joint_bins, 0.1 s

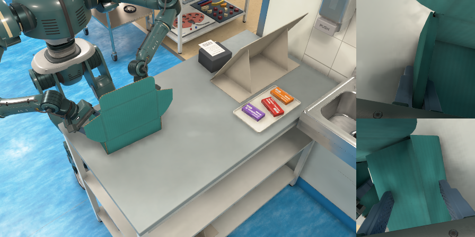R joints 46 40 -48 102 72 -70 54, 501 -106 942, 24 55 -80, -7 -81 -58, 68. L joints 92 29 -117 98 61 -56 -104, 534 115 886, 42 -3 -91, -10 -100 -1, 9. Torso joints 432. Base. Camera 1345 -377 1888, -54 41 -73, 61 79 -1

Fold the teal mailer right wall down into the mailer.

135 121 116 129 106 116 140 133 128 128 128 128 128 128 128 10 128 128 128 128
